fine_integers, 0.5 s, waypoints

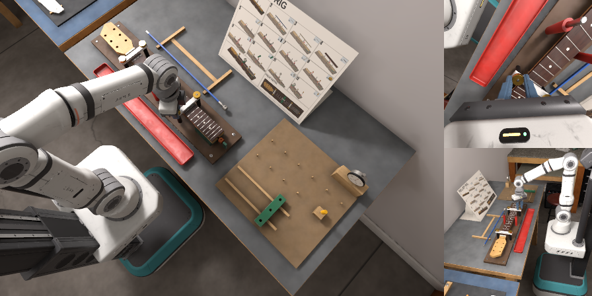R 402 28 91, 0 0 -100, 73 68 0, 24. Camera 251 -363 891, 20 23 -95, 72 -70 -2
40193,2800,9054,12527,28774,-19,2425

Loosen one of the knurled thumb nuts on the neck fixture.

40196,2800,9037,3971,31131,3,3925
